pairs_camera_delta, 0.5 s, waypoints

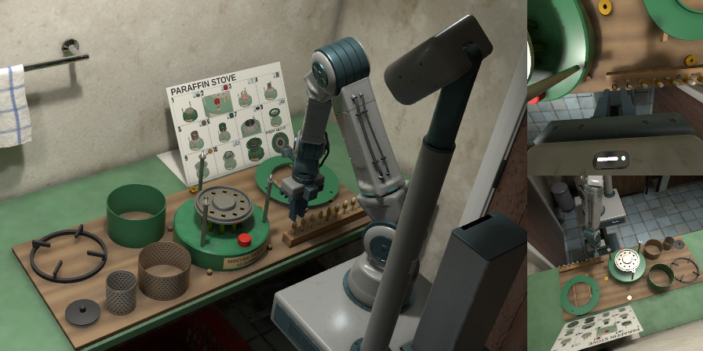R 89 102 1839, -12 80 58, 79 -28 54, 18. Base. Camera 1253, 12 -81 -58

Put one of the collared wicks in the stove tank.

position x=-4 y=+18 z=+13 | base forward=+0 left=+0 turn_left=+0.0
